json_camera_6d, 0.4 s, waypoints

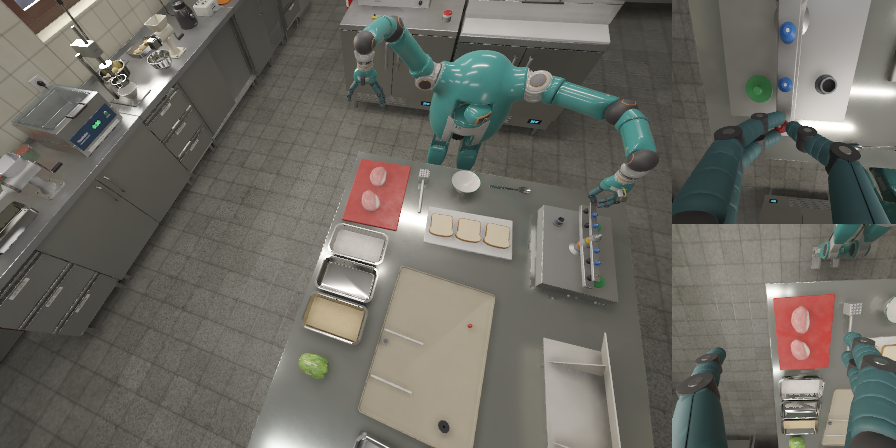R 126 -521 1177, 12 46 88, 95 22 -24, 126, tips 0 -75 146, 12 74 147, -12 74 147. L 1045 -86 1117, 16 52 84, -93 -21 30, 2, tips 0 10 145, 12 -7 146, -12 -10 146. Base. Camera 1257, -12 -46 -88
{"right": {"position": [0.126, -0.521, 1.177], "rotation": [0.299, -0.863, 0.407, 0.947, 0.216, -0.237], "gripper": 0.126, "thumb": [0.000, -0.075, 0.146], "index": [0.012, 0.074, 0.147], "middle": [-0.012, 0.074, 0.147]}, "left": {"position": [1.045, -0.086, 1.117], "rotation": [-0.335, 0.830, -0.446, -0.929, -0.212, 0.304], "gripper": 0.002, "thumb": [0.000, 0.010, 0.145], "index": [0.012, -0.007, 0.146], "middle": [-0.012, -0.010, 0.146]}, "base": [0.000, 0.000, 0.000]}

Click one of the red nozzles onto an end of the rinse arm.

{"right": {"position": [0.126, -0.521, 1.178], "rotation": [0.299, -0.864, 0.406, 0.947, 0.216, -0.237], "gripper": 0.126, "thumb": [0.000, -0.075, 0.146], "index": [0.012, 0.074, 0.147], "middle": [-0.012, 0.074, 0.147]}, "left": {"position": [1.042, -0.096, 1.095], "rotation": [-0.329, 0.862, -0.386, -0.928, -0.218, 0.303], "gripper": 0.000, "thumb": [0.000, 0.005, 0.143], "index": [0.012, -0.003, 0.144], "middle": [-0.012, -0.006, 0.145]}, "base": [0.000, 0.000, 0.000]}
